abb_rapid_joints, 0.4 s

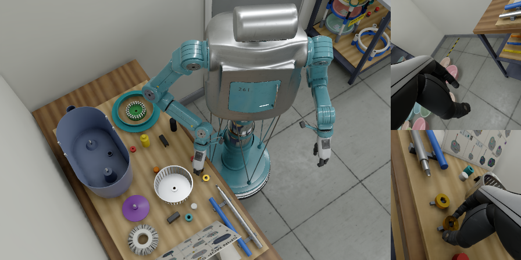R joints -6 39 -49 111 -20 -69 86, 284 -228 28, 0 0 -100, 93 -35 0, 15, tips 15 25 124, 15 67 125, 6 44 70. L joints -19 14 3 138 6 -81 16, 319 280 188, 0 0 -100, -99 -13 0, 22, tips 15 -21 124, 15 -72 125, 6 -43 74. Torso joints 466. Base. Camera 979 -244 1775, -46 0 -89, 3 100 -2
T_ROB_R: MoveAbsJ [-5.9,38.5,-49.3,111.2,-20.3,-69.4,85.9], vmax, fine, tool0;
T_ROB_R: g_MoveTo 15.1;
T_ROB_R: Set_thumb [15.2,25.3,124.1];
T_ROB_R: Set_index [15.3,67.2,125.4];
T_ROB_R: Set_middle [6.3,43.7,70.0];
T_ROB_L: MoveAbsJ [-18.8,14.2,3.1,138.3,5.8,-81.4,15.5], vmax, fine, tool0;
T_ROB_L: g_MoveTo 22.0;
T_ROB_L: Set_thumb [14.8,-20.8,124.2];
T_ROB_L: Set_index [15.2,-72.4,125.0];
T_ROB_L: Set_middle [6.1,-43.2,74.2];
Set_torso [465.9];
Set_base [0.0,0.0,0.0];

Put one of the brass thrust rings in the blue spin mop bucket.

T_ROB_R: MoveAbsJ [-5.9,39.9,-48.9,115.4,-19.2,-72.6,84.9], vmax, fine, tool0;
T_ROB_R: g_MoveTo 0.7;
T_ROB_R: Set_thumb [16.2,36.0,122.2];
T_ROB_R: Set_index [16.5,56.2,123.1];
T_ROB_R: Set_middle [6.3,43.7,65.7];
T_ROB_L: Set_thumb [14.6,-20.5,124.3];
T_ROB_L: Set_index [14.9,-72.6,125.0];
T_ROB_L: Set_middle [6.1,-42.9,74.1];
